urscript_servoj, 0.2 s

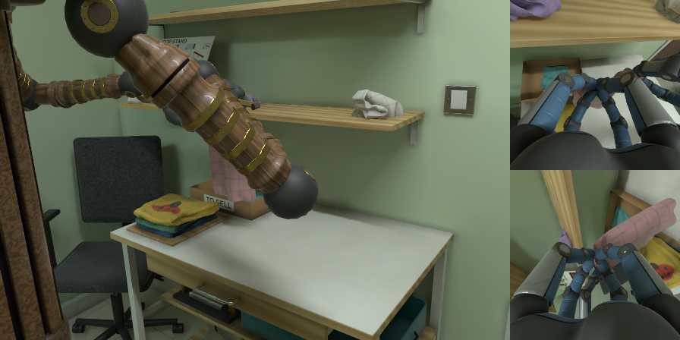R joints 46 42 -86 135 9 -81 -81, 670 5 402, 80 33 -50, -58 67 -47, 7, tips 0 -12 174, 13 1 174, 1 14 176, -11 -2 173. L joints 62 68 -104 137 13 -63 -149, 669 94 381, 80 -34 -50, 17 -67 73, 4, tips 0 13 174, 11 4 173, -2 -10 173, -14 2 175. Torso joints 451. Base. Camera -358 -874 617, 76 59 -28, 61 -79 -4
servoj([0.8017, 0.7300, -1.5061, 2.3508, 0.1509, -1.4114, -1.4133]) # right
rq_move(246) # right
set_thumb([0.000, -0.012, 0.174]) # right
set_index([0.013, 0.001, 0.174]) # right
set_middle([0.001, 0.014, 0.176]) # right
set_ring([-0.011, -0.002, 0.173]) # right
servoj([1.0761, 1.1881, -1.8220, 2.3974, 0.2268, -1.1013, -2.6069]) # left
rq_move(250) # left
set_thumb([0.000, 0.013, 0.174]) # left
set_index([0.011, 0.004, 0.173]) # left
set_middle([-0.002, -0.010, 0.173]) # left
set_ring([-0.014, 0.002, 0.175]) # left
set_torso([0.451])
set_base([0.000, 0.000, 0.0000])

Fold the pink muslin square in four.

servoj([0.7371, 0.7313, -1.4856, 2.3291, 0.1247, -1.4258, -1.3902]) # right
rq_move(255) # right
set_thumb([0.000, 0.001, 0.165]) # right
set_index([-0.011, 0.000, 0.158]) # right
set_middle([0.000, -0.011, 0.157]) # right
set_ring([0.011, 0.000, 0.158]) # right
servoj([1.1308, 1.2122, -1.8361, 2.3967, 0.2403, -1.0543, -2.6169]) # left
rq_move(255) # left
set_thumb([0.000, -0.001, 0.165]) # left
set_index([-0.010, 0.000, 0.158]) # left
set_middle([0.000, 0.010, 0.158]) # left
set_ring([0.011, 0.000, 0.158]) # left
set_base([0.000, 0.000, 0.0001])
